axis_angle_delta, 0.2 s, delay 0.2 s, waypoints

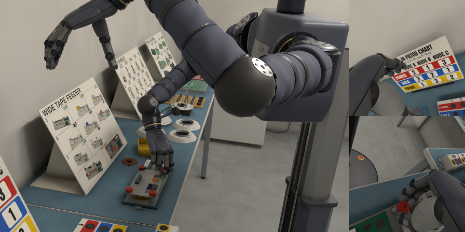R 341 -150 51, 0 -1 -100, -40 92 0, 14, tips 15 32 124, 24 61 125, 6 59 125, -10 42 59, -22 41 53. L 560 254 503, 0 0 -100, -100 0 0, 96, tips 15 12 123, 21 -106 124, 4 -106 125, -13 -107 122, -28 -104 102. Base. Camera 475 1068 699, -12 -93 -35, -99 10 7

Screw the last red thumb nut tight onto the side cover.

right position: -0.2 0.0 0.0; rotation: 0.00 -0.01 -1.00 44.9; gripper: 0.0; thumb: 0.3 1.2 -0.2; index: -0.1 -0.6 -0.2; middle: 0.0 -0.7 -0.3; ring: 0.0 0.1 -0.2; little: 0.1 0.0 0.0
left position: -0.1 0.0 0.0; rotation: 0.83 -0.56 0.07 0.1
base: -0.1 0.0 0.0
